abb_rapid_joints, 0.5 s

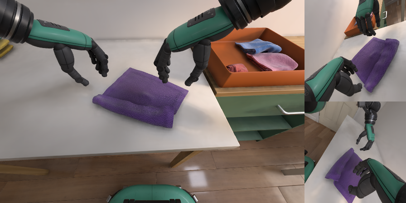R joints 106 53 -60 123 104 -77 -3, 444 -60 910, -1 0 -100, 26 97 0, 40, tips 15 19 124, 21 74 125, 4 74 125, -12 75 122, -28 77 109. L joints -21 107 62 130 105 -58 12, 474 157 893, 0 -2 -100, -71 70 -1, 37, tips 15 -21 125, 21 -72 125, 4 -73 125, -12 -73 121, -28 -75 109. Torso joints 82. Base. Head 0 32. Camera 245 0 1088, 60 0 -80, 0 -100 0
T_ROB_R: MoveAbsJ [106.0,52.9,-59.5,122.8,104.4,-76.6,-3.1], vmax, fine, tool0;
T_ROB_R: g_MoveTo 39.9;
T_ROB_R: Set_thumb [15.0,19.3,124.4];
T_ROB_R: Set_index [20.7,74.0,125.2];
T_ROB_R: Set_middle [4.1,74.3,125.5];
T_ROB_R: Set_ring [-12.5,74.7,121.8];
T_ROB_R: Set_little [-27.7,76.9,109.3];
T_ROB_L: MoveAbsJ [-21.1,106.9,62.0,129.7,104.8,-58.3,11.5], vmax, fine, tool0;
T_ROB_L: g_MoveTo 36.5;
T_ROB_L: Set_thumb [15.0,-20.9,124.5];
T_ROB_L: Set_index [20.8,-72.3,125.4];
T_ROB_L: Set_middle [3.8,-72.6,125.0];
T_ROB_L: Set_ring [-12.3,-72.8,121.2];
T_ROB_L: Set_little [-27.7,-74.6,108.9];
Set_torso [81.6];
Set_base [0.0,0.0,0.0];
Set_head [-0.1,32.0];

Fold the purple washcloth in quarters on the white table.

T_ROB_R: MoveAbsJ [107.8,57.8,-60.0,124.3,96.7,-76.2,11.6], vmax, fine, tool0;
T_ROB_R: g_MoveTo 39.6;
T_ROB_R: Set_thumb [14.9,19.4,124.4];
T_ROB_R: Set_index [20.7,73.9,125.2];
T_ROB_R: Set_middle [4.1,74.9,125.5];
T_ROB_R: Set_ring [-12.4,74.6,121.1];
T_ROB_R: Set_little [-27.9,76.5,109.2];
T_ROB_L: MoveAbsJ [-24.3,113.1,62.7,122.0,108.5,-54.5,5.3], vmax, fine, tool0;
T_ROB_L: g_MoveTo 36.6;
T_ROB_L: Set_thumb [15.0,-20.4,124.5];
T_ROB_L: Set_index [20.6,-71.9,125.2];
T_ROB_L: Set_middle [3.8,-72.4,125.0];
T_ROB_L: Set_ring [-12.3,-72.9,121.2];
T_ROB_L: Set_little [-27.7,-74.7,108.9];
